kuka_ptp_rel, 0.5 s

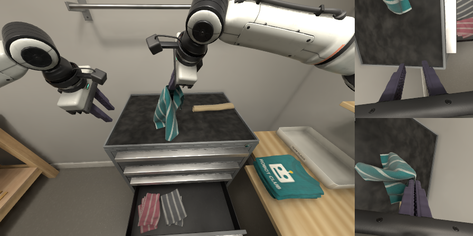R joints 110 24 -86 97 76 -75 -18, 575 -7 1189, 62 23 -75, 77 0 64, 2. L joints 92 53 -71 110 79 -94 -34, 522 236 1107, 42 -3 -91, -91 -2 -42, 39. Torso joints 402. Base. Head -3 40. Camera 155 -4 1381, 77 -4 -64, -5 -100 0

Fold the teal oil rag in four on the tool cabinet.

R: PTP_REL {A1 -3.05, A2 -2.71, A3 -2.51, A4 -6.99, A5 -1.54, A6 3.88, A7 -3.14}
R: GRIP(3.1)
L: PTP_REL {A1 -0.05, A2 0.03, A3 -0.02, A4 0.05, A5 -0.04, A6 0.05, A7 0.02}
